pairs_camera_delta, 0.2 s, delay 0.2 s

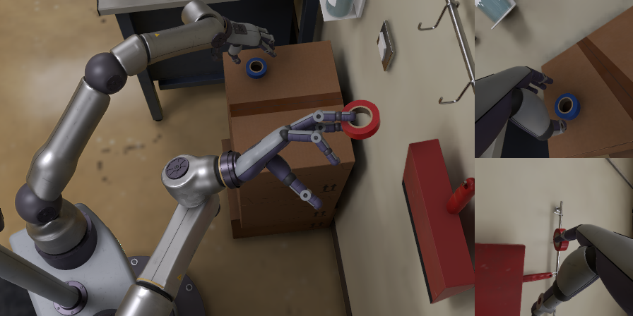R 153 18 961, 90 40 -16, 34 -89 -30, 106, tips 17 -13 136, 30 127 132, 5 148 128, -14 75 133. L 28 -289 1669, 3 37 93, -96 27 -8, 88, tips 17 -25 137, 30 -128 131, 5 -130 135, -19 -129 130. Camera 2342, -2 -38 -93

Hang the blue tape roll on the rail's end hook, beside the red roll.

R: position x=+16 y=-9 z=-32 rotation rx=+7.3 ry=+7.3 rz=+2.3 thumb thumb_x=+0 thumb_y=+0 thumb_z=+0 index index_x=+2 index_y=+14 index_z=-9 middle middle_x=+0 middle_y=-16 middle_z=+8 ring ring_x=+0 ring_y=+0 ring_z=+0 | L: position x=+0 y=+0 z=+0 grip=+1 thumb thumb_x=-1 thumb_y=+0 thumb_z=+0 index index_x=+0 index_y=+0 index_z=+0 ring ring_x=+0 ring_y=+0 ring_z=+0
